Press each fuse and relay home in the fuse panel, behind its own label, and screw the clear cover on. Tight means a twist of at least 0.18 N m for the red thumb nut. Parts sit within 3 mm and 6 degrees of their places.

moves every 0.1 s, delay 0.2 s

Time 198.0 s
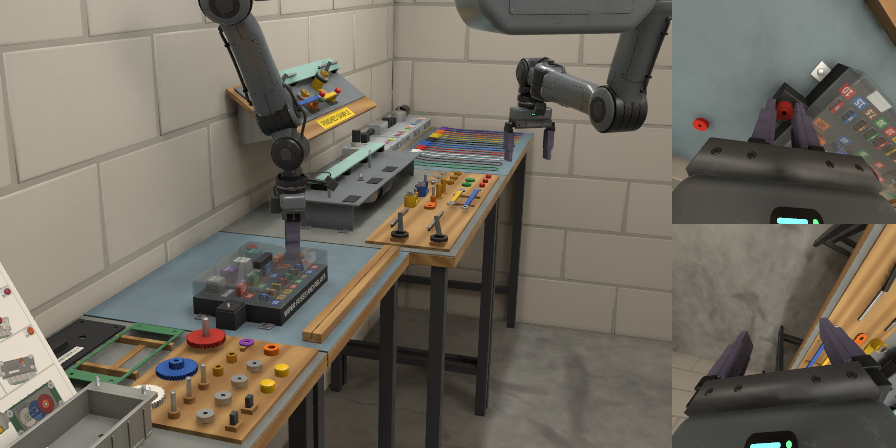C517 R620616758500600500402500480094e644569671 L474645665500600501513501401030e449510635

L500500499500476500500
L500499499500456500500
L500499500500447500500
L500500500500445500500
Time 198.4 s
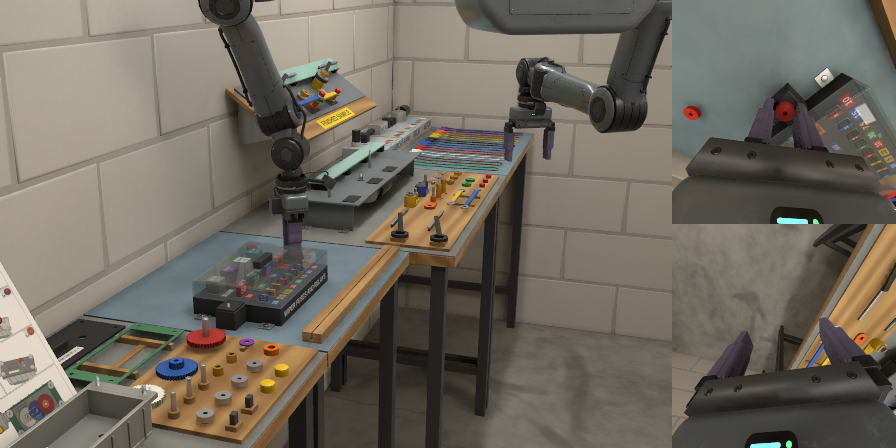C517 R620616758500600500402500480094e644570671 L474645665500600501538501407030e449511634

L500500500500445500500e500501497
L500500500500445500500
L500500500500445500500
L500500499500445500500
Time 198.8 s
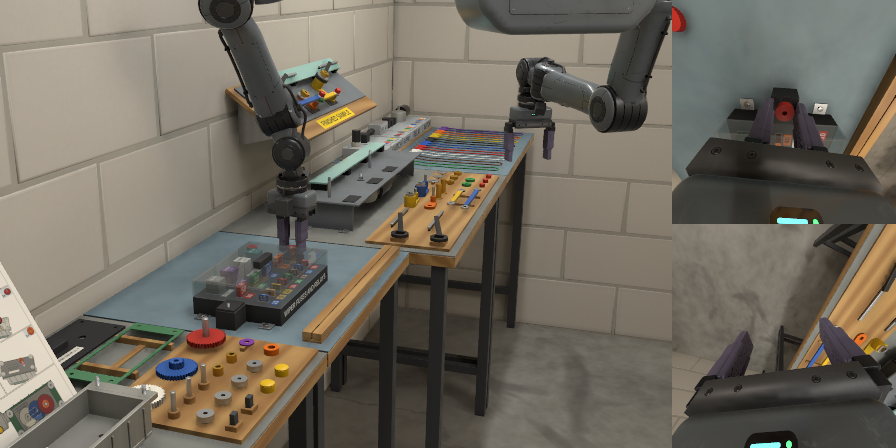C517 R620615758500600500402500480094e644569671 L474645665499600501594501466030e449512631

L500500500500445500500
L500500500499445500500
L500500500499445500500
L500500500500445501500e501503499
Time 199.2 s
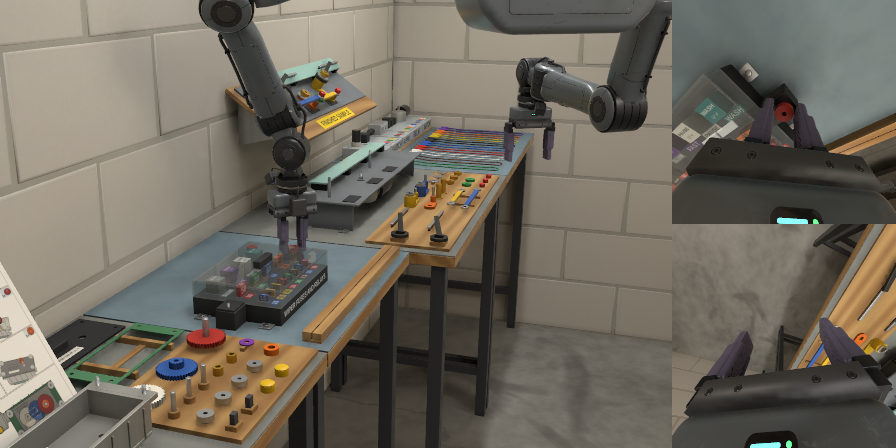C517 R620616758500600500402500480094e644569671 L474645665499600500588501548030e449513629

L500500499500445501500
L501500500500444500500
L500501500500444500500
L500500500500445500500
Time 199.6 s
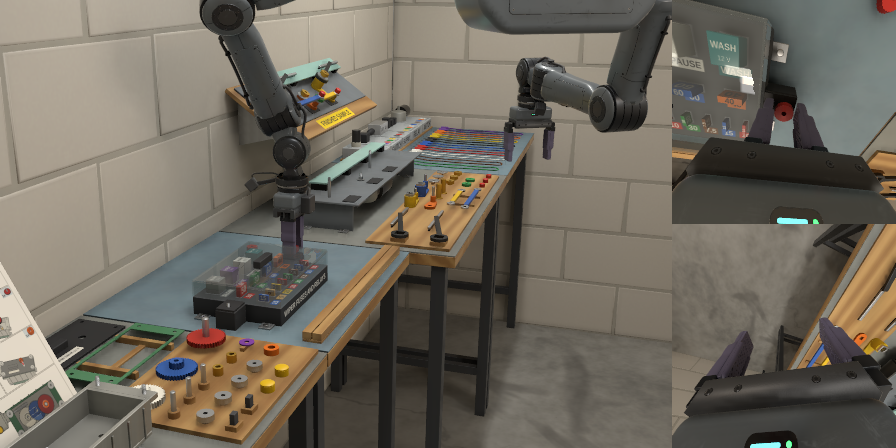C517 R620616758500600500402500480094e644569671 L474645664499600499523501597030e449515628

L500500500500445500500e500500498
L500500500500445500500
L500500501500445500500
L500500499500445500500
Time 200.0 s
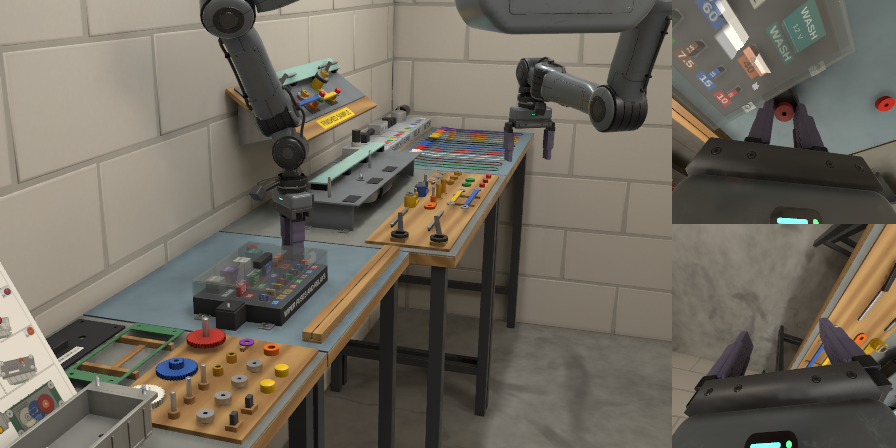C517 R620616758500600500402500480094e644569671 L474645665500600499442501581030e449516626

L500500500500445500500
L500500500500445500500
L500500501500445500500
L500500500500445500500e500500498
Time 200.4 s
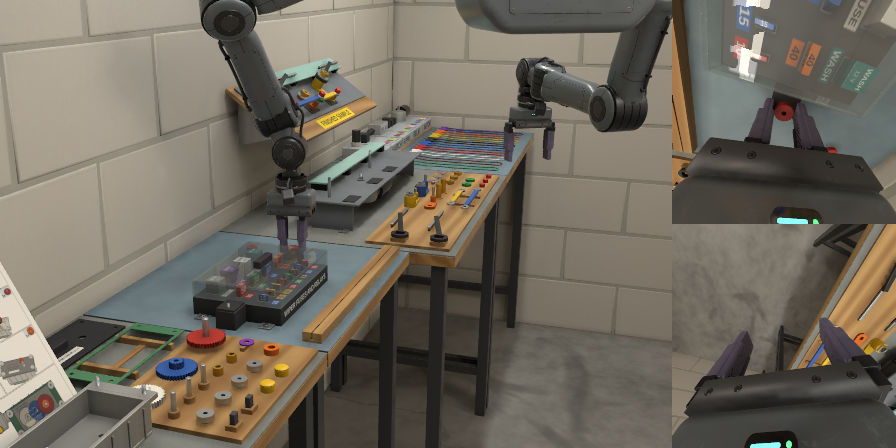C517 R620616758500600500402500480094e644569671 L475645665501600500401501510030e450517624

L500500500500445500500
L500500501500449500470
L500500500500468500500
hold
